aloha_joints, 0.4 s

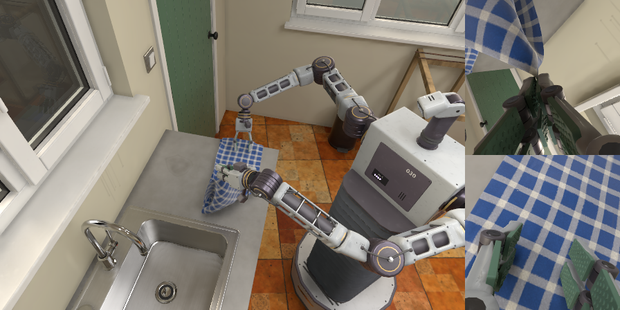R joints 81 114 -99 101 128 -64 -83, 368 -605 939, 33 48 -81, 82 -58 -1, 57. L joints 80 -8 -61 62 79 -51 149, 636 -344 1203, 23 -84 -49, 96 12 24, 2. Torso joints 363. Camera 974 276 2090, -35 -56 -75, -85 52 1
[1.388, -0.146, -1.066, 1.078, 1.373, -0.890, 2.608, 0.01, 1.419, 1.994, -1.731, 1.757, 2.234, -1.111, -1.451, 0.50, 0.363]

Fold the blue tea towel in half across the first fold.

[1.388, -0.146, -1.066, 1.077, 1.372, -0.890, 2.609, 0.00, 1.418, 1.992, -1.735, 1.756, 2.233, -1.107, -1.453, 0.50, 0.363]
